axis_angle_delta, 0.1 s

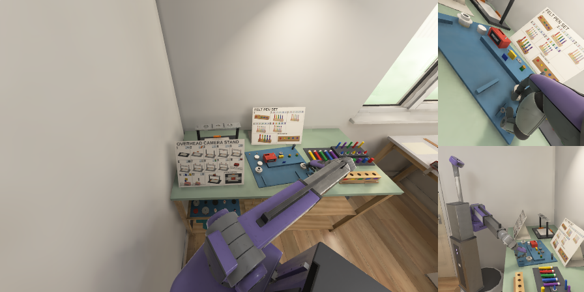R -55 -738 859, 1 0 -100, 93 -37 0, 3, tips 18 32 104, 18 64 105, 7 36 87, -9 32 79, -18 33 70. Base. Head -49 44. Camera 7 106 1668, 48 -54 -69, -75 -66 0

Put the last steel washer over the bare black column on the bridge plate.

position: -0.3 -0.2 -0.5; rotation: -0.40 0.91 -0.09 0.4; gripper: 0.3; thumb: 0.0 0.0 0.1; index: 0.0 0.0 0.0; middle: 0.0 0.0 -0.1; ring: 0.0 0.0 0.0; little: 0.0 0.0 0.0
base: 0.0 0.0 0.0
